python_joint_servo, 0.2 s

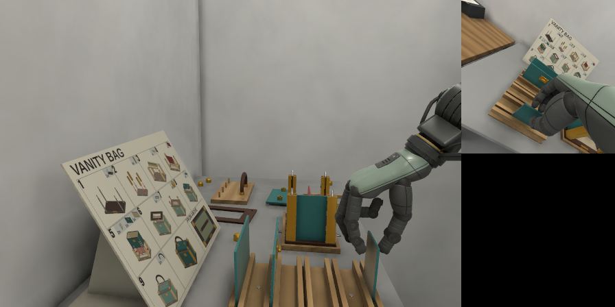R joints -57 16 79 -29 -69 51, 471 450 111, 3 0 -100, 98 18 3, 20, tips 19 37 148, 31 75 150, 8 76 150, -13 48 80. Torso joints 834. Base. Camera 474 1068 373, 38 -91 -18, -92 -39 -1
arm.servo_j([-0.992, 0.271, 1.383, -0.508, -1.200, 0.890])
arm.gripper.move(0.020)
arm.move_thumb(0.019, 0.037, 0.148)
arm.move_index(0.031, 0.075, 0.150)
arm.move_middle(0.008, 0.076, 0.150)
arm.move_ring(-0.013, 0.048, 0.080)
torso.move(0.834)
base.move(0.000, 0.000, 0.000)

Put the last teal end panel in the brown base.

arm.gripper.move(0.016)
arm.move_thumb(0.019, 0.040, 0.148)
arm.move_index(0.031, 0.071, 0.150)
arm.move_middle(0.008, 0.072, 0.150)
arm.move_ring(-0.013, 0.048, 0.079)
